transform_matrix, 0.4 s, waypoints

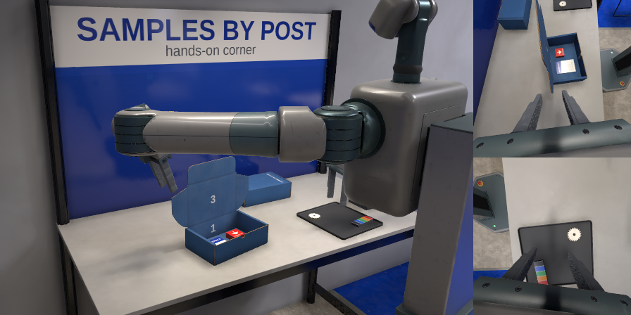R 467 -376 911, 1 0 -100, 93 -36 1, 78. L 689 256 1051, 2 -38 -93, -100 0 -2, 50. Base. Camera -474 1025 1589, 70 -65 -30, -67 -74 3
right matrix: 0.358 0.934 0.011 0.467 0.934 -0.358 0.004 -0.376 0.008 0.009 -1.000 0.911; gripper: 0.078
left matrix: -0.002 -1.000 0.016 0.689 -0.925 -0.004 -0.380 0.256 0.380 -0.016 -0.925 1.051; gripper: 0.050
base: 0.000 0.000 0.000

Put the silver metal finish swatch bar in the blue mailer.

right matrix: 0.040 0.999 0.008 0.402 0.999 -0.040 0.005 -0.475 0.005 0.008 -1.000 0.904
left matrix: -0.002 -1.000 0.016 0.689 -0.925 -0.004 -0.379 0.256 0.379 -0.015 -0.925 1.051
